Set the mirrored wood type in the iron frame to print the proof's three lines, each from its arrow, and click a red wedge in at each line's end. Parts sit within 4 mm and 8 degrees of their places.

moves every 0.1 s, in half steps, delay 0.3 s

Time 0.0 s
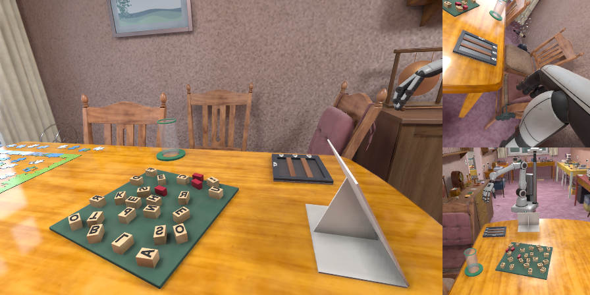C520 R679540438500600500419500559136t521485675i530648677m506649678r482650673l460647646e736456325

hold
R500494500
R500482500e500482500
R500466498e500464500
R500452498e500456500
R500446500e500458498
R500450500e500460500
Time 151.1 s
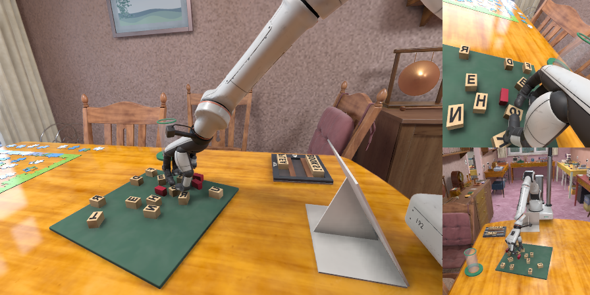C520 R461588398486598486436502577007t525547655i527586657m509564590r486560580l469559572e565460346

Ri501501500m500500501r500499500
Rt500498500i501502500
Rt500497500i500503500
R502494500t500495500i499506500m500499504r500499502l500499502
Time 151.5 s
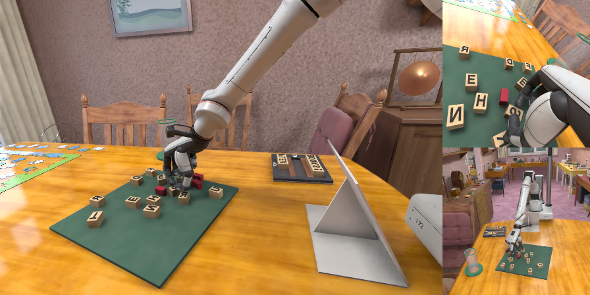C520 R461588398486598486436502577007t525546655i526586657m509564590r486560580l469559572e565460346

R502486500t499491501i498509500m500498509r500499505l501497507
R498476500t499493500m500498511r500499505l501498505
R482470508500508500500m499500508r500498509l502497505
R463470518500518500500t500499499i499501499m499500506r500499507l501499506
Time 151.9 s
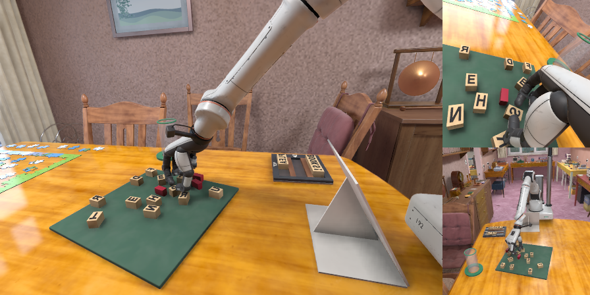C520 R462588398486598486436502577014t525542655i526591657m509563592r486559581l468558573e566459346

R435476532500534500500r500499506
R419478541502548499500m500500503r500500503l500501504
R426482536502558499500r500500503
R454488522504564499500m500500501
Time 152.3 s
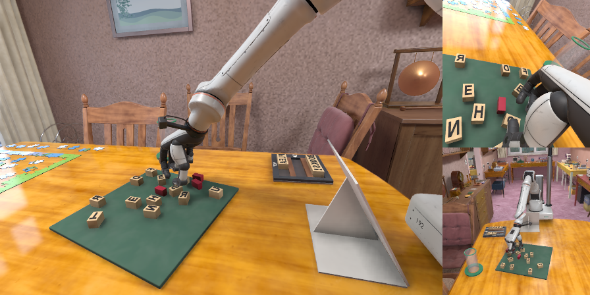C520 R456582401485598487444502583022t524536655i524596656m509562603r486557591l470555582e562462345

R496492499504572499500
R532494477504578499500
R560496463502582499500
R571500459501582496500
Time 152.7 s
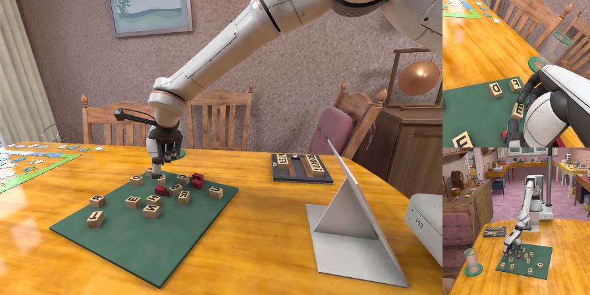C520 R443580407482598495485503599022t524536655i524597656m509562605r486557594l470556584e551475342

R564506464501580494500
R550512471499574494500
R534522477499562496500
R522526487499544496500
